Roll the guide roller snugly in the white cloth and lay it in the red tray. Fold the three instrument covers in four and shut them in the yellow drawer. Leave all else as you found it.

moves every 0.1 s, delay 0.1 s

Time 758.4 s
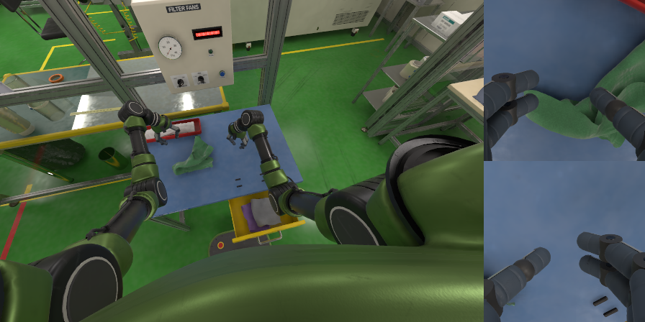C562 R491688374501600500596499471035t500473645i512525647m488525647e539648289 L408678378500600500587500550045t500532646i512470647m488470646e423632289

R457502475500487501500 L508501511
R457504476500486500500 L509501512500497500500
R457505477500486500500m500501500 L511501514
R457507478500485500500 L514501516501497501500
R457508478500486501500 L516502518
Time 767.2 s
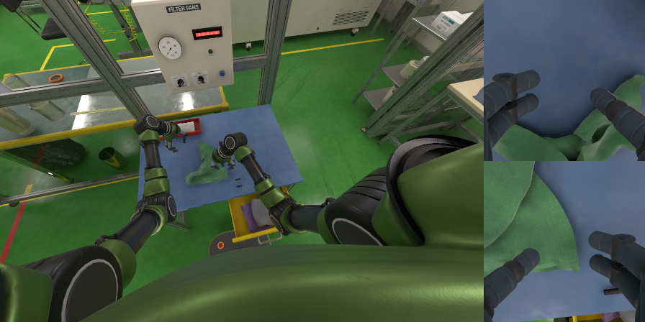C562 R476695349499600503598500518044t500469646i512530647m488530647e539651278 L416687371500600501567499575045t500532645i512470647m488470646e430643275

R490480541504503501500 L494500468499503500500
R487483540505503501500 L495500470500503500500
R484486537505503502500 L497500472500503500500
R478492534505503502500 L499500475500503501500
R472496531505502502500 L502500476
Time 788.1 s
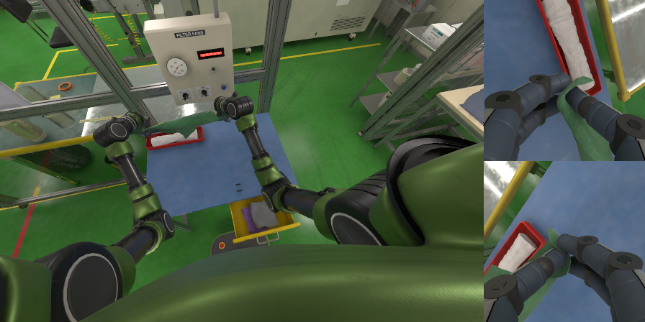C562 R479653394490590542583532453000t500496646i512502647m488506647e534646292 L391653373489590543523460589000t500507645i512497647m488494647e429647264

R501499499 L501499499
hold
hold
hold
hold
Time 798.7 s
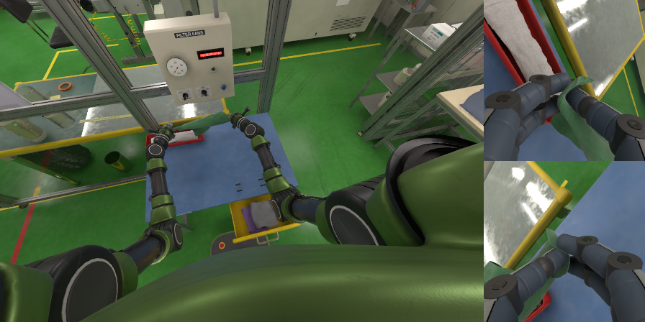C562 R491678412482567572579553470000t500496646i512502647m488506647e543650285 L405678391483567572535435568000t500507645i512497647m488494647e436651257

hold
R501499499
hold
hold
hold
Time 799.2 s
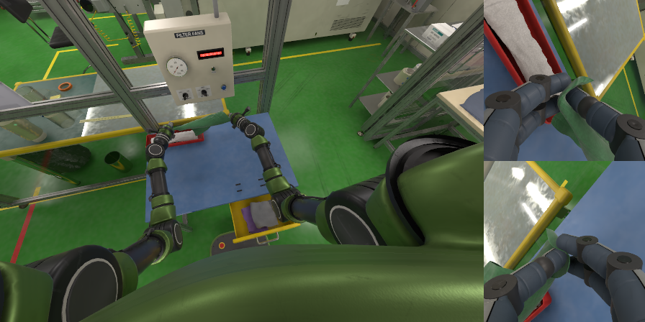C562 R491678412482567572579553470000t500496646i512502647m488506647e543650285 L405678391483567572535435568000t500507645i512497647m488494647e436651257

hold
hold
hold
hold
hold
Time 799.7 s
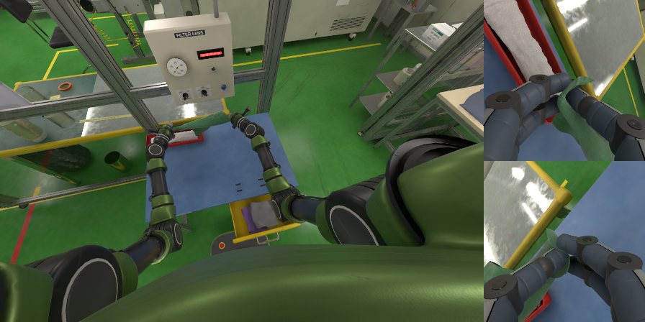C562 R491678412482567572579553470000t500496646i512502647m488506647e543650285 L405678391483567572535435568000t500507645i512497647m488494647e436651257

hold
hold
hold
hold
hold
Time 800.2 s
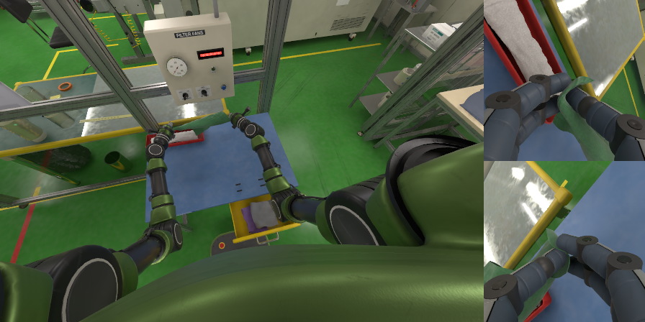C562 R491678412482567572579553470000t500496646i512502647m488506647e543650285 L405678391483567572535435568000t500507645i512497647m488494647e436651257

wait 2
R502502506 L501502506
R503505512 L502505513
R504508517 L503509518
R504511518 L503511518500499500500
R503513515 L503513514
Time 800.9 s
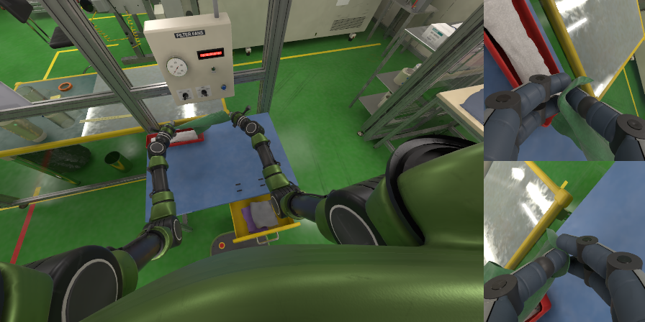C562 R492680417482567572579553470000t500496646i512502647m488506647e542649289 L406680396482567572535435568000t500507645i512497647m488494647e435649261

R503515511 L502515510
R502518505 L501517505500500500500
R501519501 L500519502
R501520498 L501520498
R502519495 L501519495499500500500
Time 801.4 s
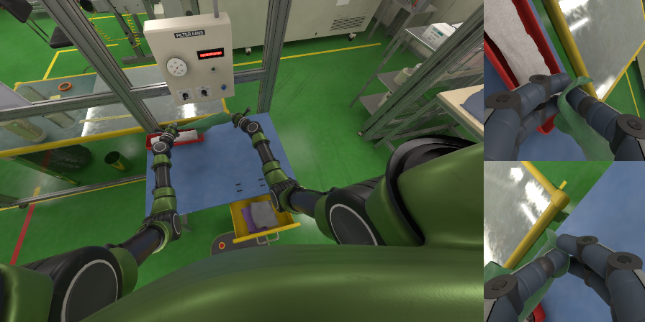C562 R492688420482567572579553470000t500496646i512502647m488506647e541647292 L406688399482567572535436568000t500507645i512497647m488494647e435648265

R502518491499500500500 L502517491
R504517487 L503516487
R504515484 L503515484499500500500
R505515482499501500500 L504515482
R504514482 L504514482498500499500
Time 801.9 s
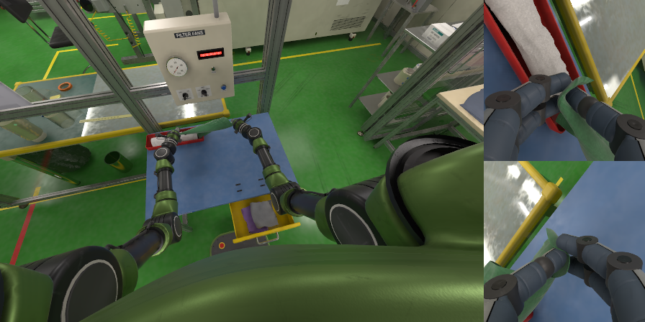C562 R493695415482568572579553469000t500496646i512502647m488506647e542649289 L407695395482568571535437569000t500507645i512497647m488494647e435649262

R505515482498500499500 L504515482
R505514483 L504515482
R505515483498500499500 L504515483498500500500
R505515483498500500500 L504515482498500500500
R504515483498500500500 L504514483497500499500
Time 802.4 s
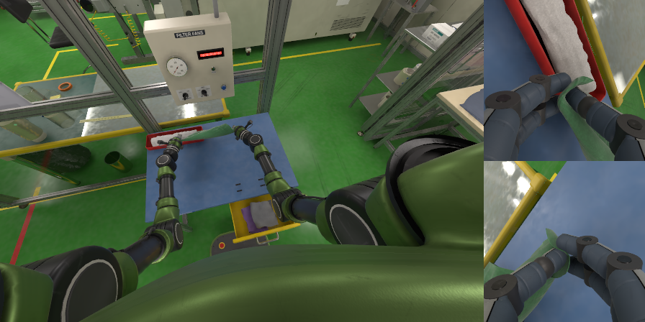C562 R495702409483570570579552468000t500496646i512502647m488506647e544650284 L409702388483570569534438571000t500507645i512497647m488494647e437651256

R505515482497500499500 L504515482
R505515483 L504515482497500499500
R504515483497500499500 L504515482
R504515483 L504515483497500500500
R504515483497500499500 L504515483
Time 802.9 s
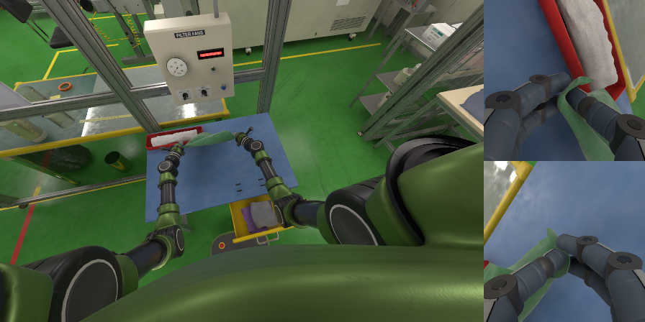C562 R497709402484572567580550466000t500496646i512502647m488506647e545652279 L411709381484573567533440573000t500507645i512497647m488494647e438652252

R505514483 L504514484498500499500
R504510488 L503510488498500499500
R502505493499500500500
hold
hold
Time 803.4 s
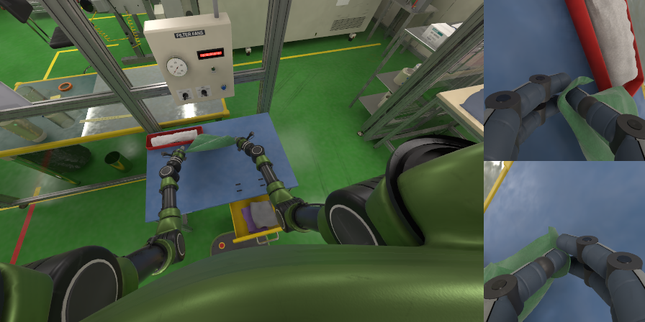C562 R498713397484574565580548465000t500496646i512502647m488506647e546652277 L412713377484575565533442575000t500507645i512497647m488494647e439653249

hold
hold
R502505497499500499500 L501505497499500500500
R502512495497500499500 L501512494498500500500
R502518493496500499500 L502518492497500499500
R502519493496500499500 L502519492496500499500
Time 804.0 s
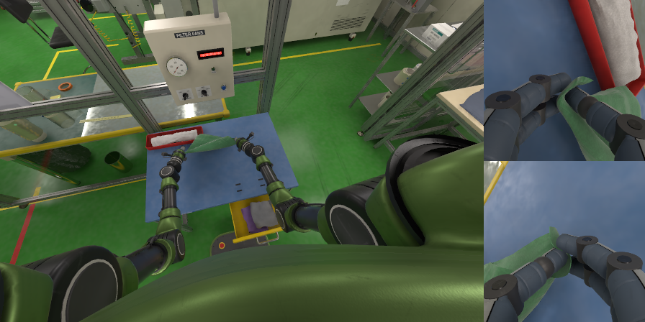C562 R498715397484575564580547464000t500496646i512502647m488506647e546652277 L412715376484575564533443575000t500507645i512497647m488494647e439653250

R503518491496500499500 L502518491496500499500
R503516489496500499500 L502516489495500499500
R504513486495500499500 L503513485495500499500
R505510483495501499500 L504509482495500499500
R505506481495501498500 L504506480495500499500
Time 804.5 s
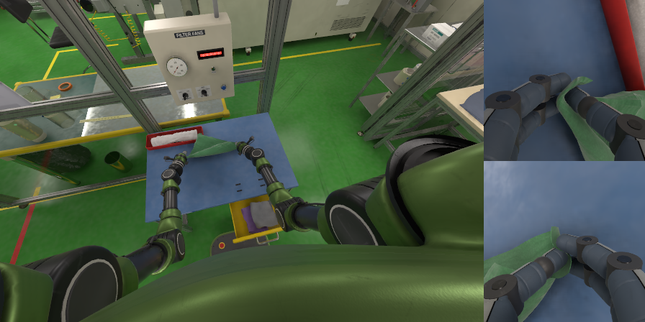C562 R499722392485580559581544461000t500496646i512502647m488506647e546652276 L413723371485580559532448579000t500507645i512497647m488494647e439653248

R505504479495500498500 L504504479495500499500
R504503478495500498500 L504503478495500499500
R503502478495500499500 L503502478495500499500
R502502478495500499500 L502502478495500499500
R501500478495500499500 L501501478495500499500
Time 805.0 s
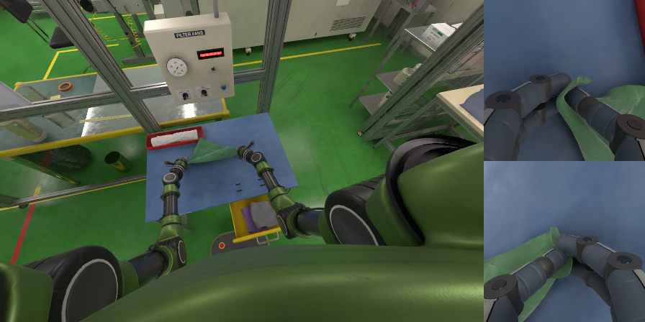C562 R501724384488584553582539457000t500496646i512502647m488506647e548653270 L415724363487584553531453583000t500507645i512497647m488494647e441654242

R501501477495500499500 L500500477495500499500
R500500477495500499500 L499500477496500499500
R499501477496500499500 L498501477496500499500
R498500479497500499500 L497501479497500499500
R498501485 L498500485
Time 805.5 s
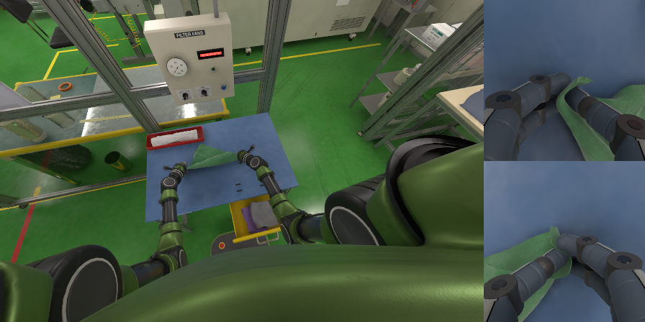C562 R500725375489588547582535455000t500496646i512502647m488506647e550654263 L414725354488587547531458585000t500507645i512497647m488494647e443654235

R499500492
L499499497
L500500499
hold
hold
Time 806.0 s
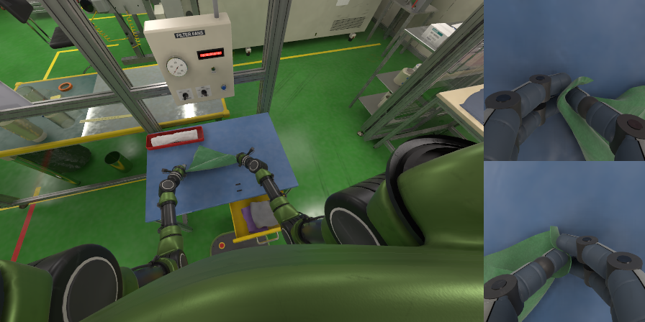C562 R500725372489588546582534455000t500496646i512502647m488506647e550654262 L414725351488588546531459586000t500507645i512497647m488494647e444654234

hold
hold
R500499499499500500500t500519489i500486492m500485493 L500499499499500500500t500482490i500515492m500515492
R500499500498500500500t500504495i500500497m500498497 L500499499498500499500t500495496i500501497m500502497
R500498500497500499500t500487499i500515499m500511499 L501498500497500499500t500511500i500486499m500488499
R500498500497500499500t500481500i500521500m500517500 L501498500496500499500t500517501i500482500m500483500
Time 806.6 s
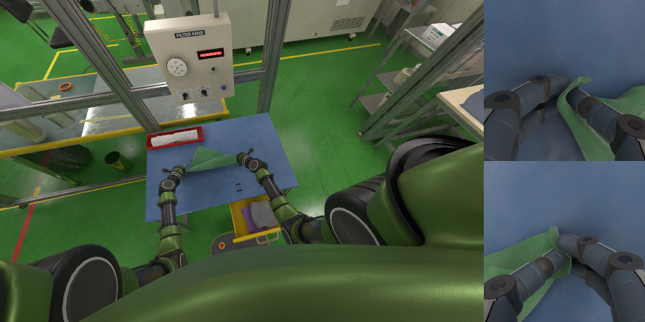C562 R500725372489589545582533454000t500494644i512504646m488508646e550654263 L414725351489589545530460587000t500508644i512494646m488492646e444654234

R499498499496500499500t500479501i500522501m500518501 L501498500496500499500t500520501i500479500m500482500
Rt500488501i500513501m500511501 L501498500497500499500t500512501i500488501m500489501
R499498499497500499500t500496500i500505500m500504500 L501498500497500499500t500504500i500495500m500496500
R499499499497500499500 L501498500497500499500
Ri500499500m500499500 Lt500499500m500501500
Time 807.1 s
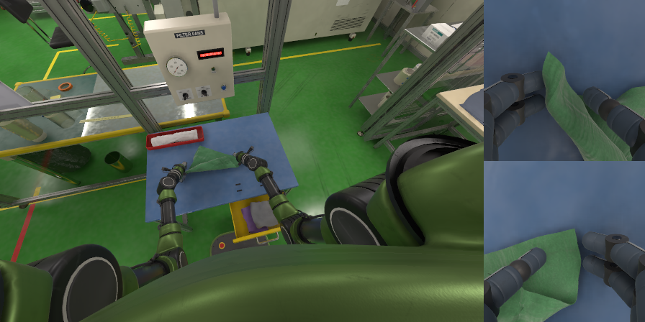C562 R499725372491591540583530453032t500475645i512524647m488524647e549654264 L414725351490591540530464589031t500525645i512477647m488476647e443654236

Lt500499500
L501500499
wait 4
R500499499
hold
hold
hold
R502493498498499500500 L499492498498501500500
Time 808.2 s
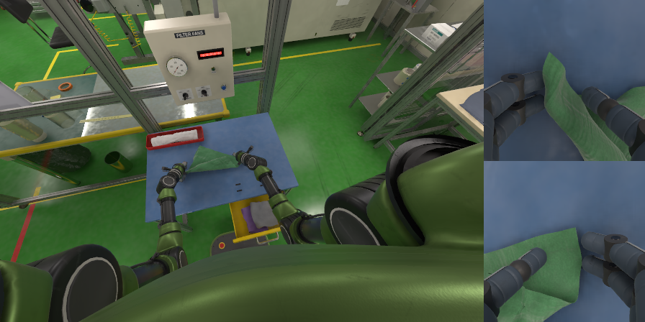C562 R499725372491592539583529452031t500476645i512523647m488523647e549654264 L414725351491592539530465589030t500524645i512477647m488477647e443654236

R503487497496498499500 L498486496496501500500
R505482497495498498500 L497481495495502500500
R505480497495498498500 L497480495495502499500
R505480497495498498500 L497480495495502499500
R505481497495498498500 L497481496495502499500
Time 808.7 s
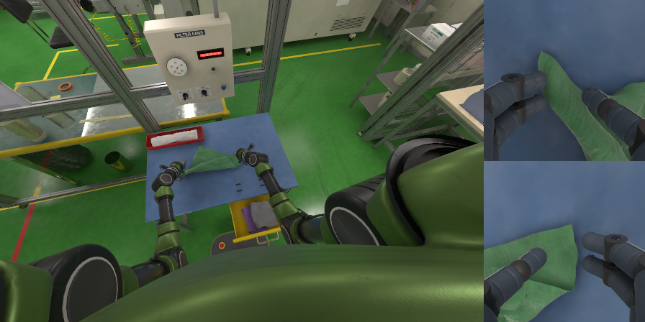C562 R501719371492594533585524453031t500476645i512523647m488523647e550654264 L413718350492594534532470590030t500524645i512477647m488477647e443654236

R504486498 L498486496496501500500
hold
R501497499499500500500
hold
hold
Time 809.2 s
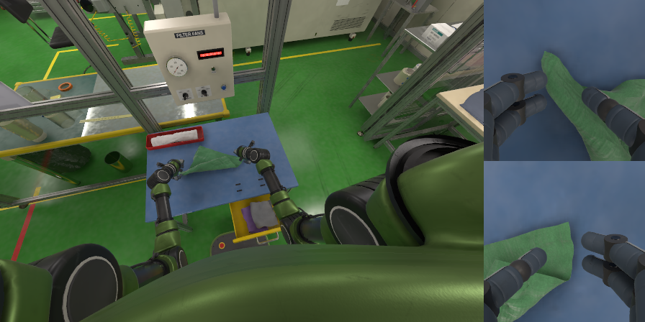C562 R502715370492595530586522453031t500476645i512523647m488523647e549654264 L413715349492595530533474591030t500524645i512477647m488477647e443654236

hold
R495489506497494498500t500505500i500495500m500495500 L501488510496504500500t500495500i500505500m500505500
R489477512494489496500 L501477521492507499500
R484467518491485494500t500505500i500495500m500495500 L501467531489510499500t500495500i500505500m500505500
R482466519490484494500t500505500i500495500m500495500 L501466534488511499500t500495500i500505500m500505500
R480467519489483494500t500505500i500495500m500495500 L502467534488511500500t500495500i500505500m500505500
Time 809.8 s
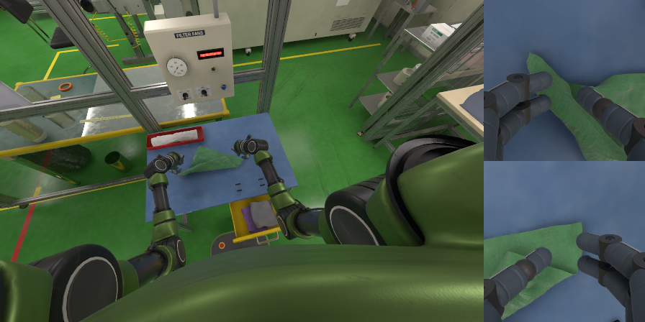C562 R497707375494598521592513464020t500481645i512518647m488518647e546653275 L413707357496598521541483590019t500519645i512482647m488482647e438653248

R479469517490483494500t500505500i500495500m500495500 L504468535489511500500t500495500i500505500m500505500
R477473515491485495500t500505500i500495500m500495500 L509473535490510499500t500495500i500505500m500505500
R474478512493487496500t500505500i500495500m500495500 L514478538492509499500t500495500i500505500m500505500
R471484511494488497500t500505500i500495500m500495500 L519484540494507499500t500495500i500505500m500505500
R468488510495488498500t500505500i500495500m500495500 L522488542495507499500t500495500i500505500m500505500
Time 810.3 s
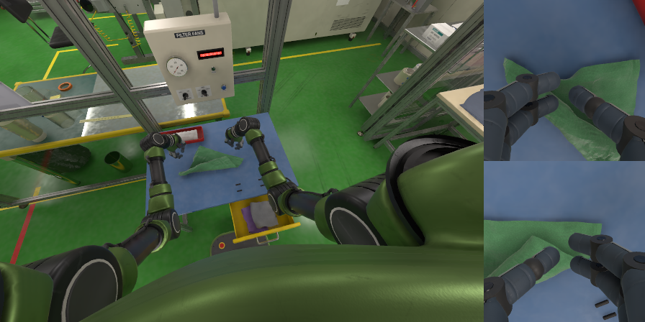C562 R487697381498600508599503484005t500489645i512511647m488511647e538647293 L417697372498600508553494585005t500511645i512489647m488489647e433646270

R467491510495489499500t500505500i500495500m500495500 L524491543496506499500t500495500i500505500m500505500
R466492510496489499500t500505500i500495500m500495500 L526492544496506499500t500495500i500505500m500505500
R466493510496489499500t500505498i500496498m500496498 L526493544496506499500t500497499i500503499m500503499
R468493509496490499500t500512494i500490495m500490495 L525493542496506499500t500491496i500508497m500508497
R477495505497493499500t500518490i500485493m500485493 L518494529t500484492i500513494m500513494
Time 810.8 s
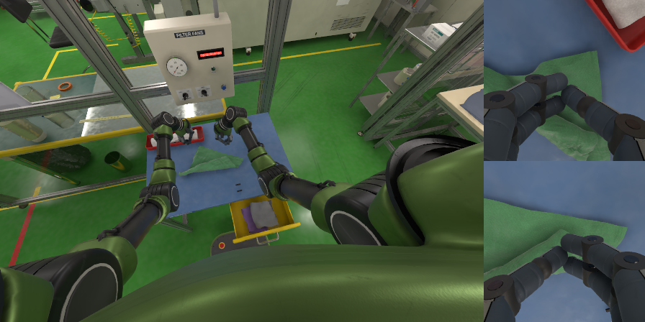C562 R473694385500600501600500500000t500496644i512504646m488504646e529638306 L427694390500600501560499580000t500505645i512495646m488495646e433633290

Rt500516491i500487494 L510496514499502500500t500481489i500516492m500516492
Rt500508496i500493497m500492497 Lt500488493i500510495m500510495
R500498498t500502500i500498500m500498500 Lt500495498i500504498m500505498
Rt500498501i500501501m500501501 L500498498t500501501i500499500m500499500
hold
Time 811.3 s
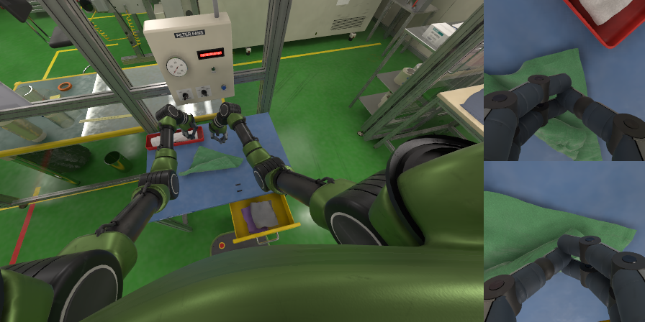C562 R470693386500600500600500503000t500496644i512504646m488503646e526636308 L430693394500600500562500579000t500503644i512496646m488497646e434630295

R501502500 L500502500
R501508500t500501499m500499499e499506503 L500508500i500501500e499505503
R501516499e499515503 L500516499e499514503
R501525499i500499499e499523503 L500525498e499522503
R501532499e499525503 L500531498t500500499e499524503
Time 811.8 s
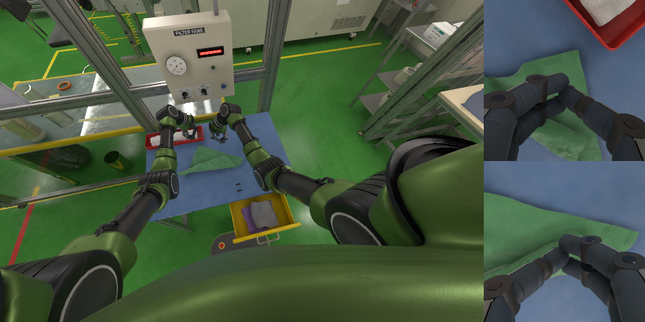C562 R470694386500600500600500503000t500495644i512504646m488504646e526635308 L430694394500600500562500579000t500504645i512495646m488495646e433629295

R500531499e499525503 L501530499e499524503
R500528499i500499500e499525503 L501528499e499524503
R500524499t500502500m500498500e499525502 L501525499t500499500e500524503
R501525499e499525502 L501525499e499524503
R501524499e499525502 L500523499m500502500e499524503
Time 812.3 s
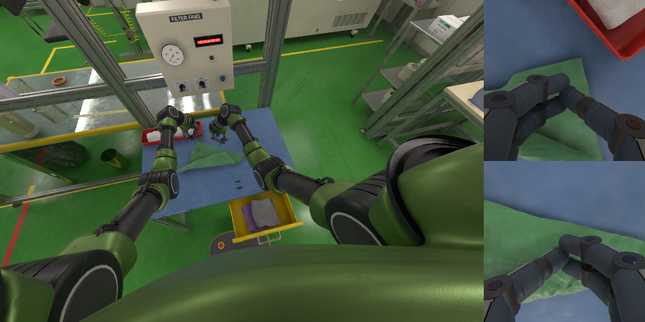C562 R470695386500600500600500503000t500495645i512504646m488504646e526635308 L430695394500600500562500579000t500504644i512496646m488496646e433629295

R501519499e499524503 L500518499e499524502
Rm500499499e499516503 Le499516502
hold
hold
Rm500498499 L501500498
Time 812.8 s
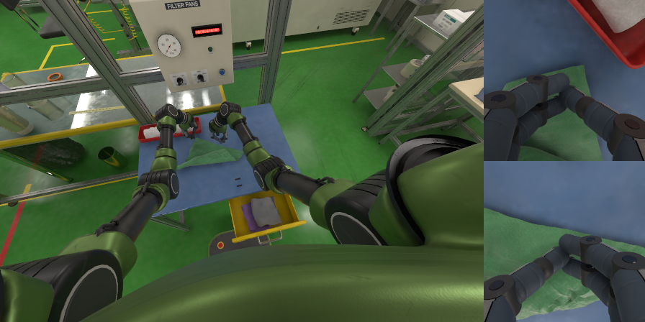C562 R470693386500600500600500503000t500496645i512504646m488504646e527635308 L430693394500600500562500579000t500504645i512496646m488496646e433629295

L501500498
hold
Li500502499
hold
hold
Lm500502499
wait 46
R500502499 L503505500
R499505499 L505511502
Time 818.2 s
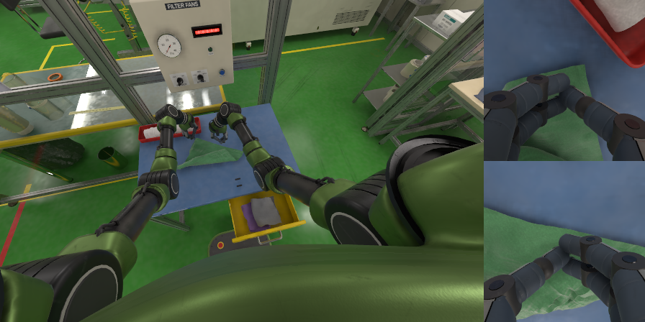C562 R470693386500600500600500503000t500496645i512504646m488504646e527635308 L430693394500600500562500579000t500504645i512496646m488496646e433629295

R499508499 L507516503
R499509499 L507517504
R499509499 L506517503
R499509499 L505518501m500501499
R498509498 L504518500
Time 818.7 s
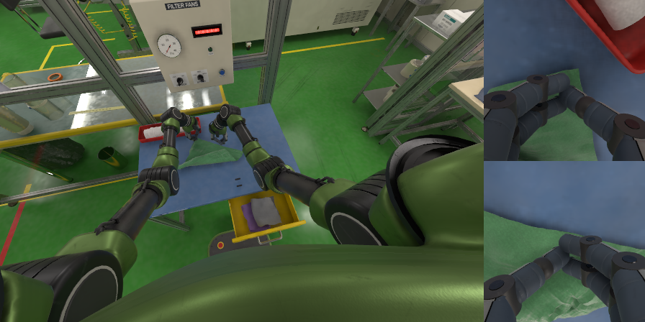C562 R470698386500600500600500503000t500496645i512504646m488504646e526635309 L432702396500600500562500579000t500504645i512496646m488496646e434627298

R498509498 L503517500
L502512499
R500503499 Lm500502500
hold
hold
